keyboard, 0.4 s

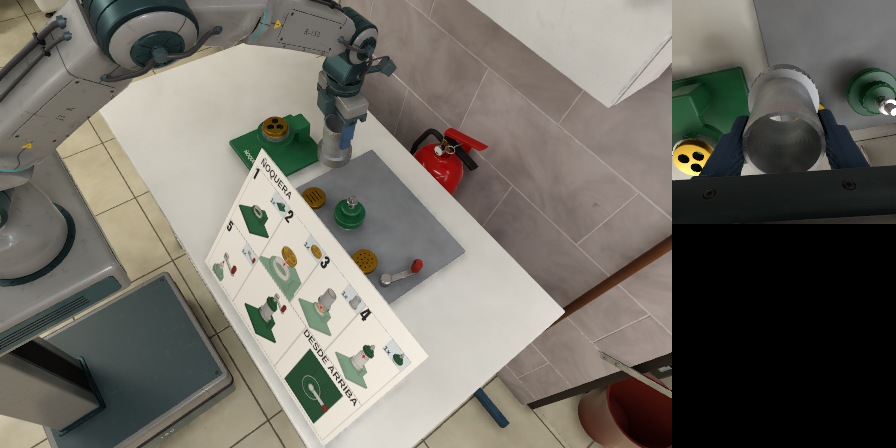R 65 675 629, -1 100 -1, 49 0 -87, 57. Base. Camera 841, 8 85 52, 100 -9 0

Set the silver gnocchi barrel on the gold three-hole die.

> a73 r20 w28 i1 q12 x10
